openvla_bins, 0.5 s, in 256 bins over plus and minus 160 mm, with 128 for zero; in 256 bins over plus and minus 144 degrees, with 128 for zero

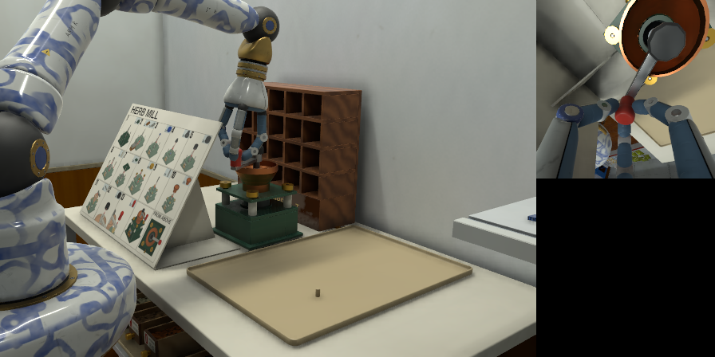R -63 -51 1062, -19 98 11, 82 22 -53, 20, tips 0 -18 145, 14 10 145, -18 8 146. Base. Camera 1219, 1 -97 -23

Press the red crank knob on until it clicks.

112 125 140 126 120 132 10 128 128 128 128 127 128 128 129 128 128 128 128
